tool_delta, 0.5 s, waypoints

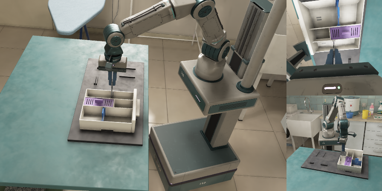R -59 802 956, 0 100 -1, -100 0 2, 5. Camera 943, 6 67 74, 100 -9 0

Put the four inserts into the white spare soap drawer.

R501501518501499499495
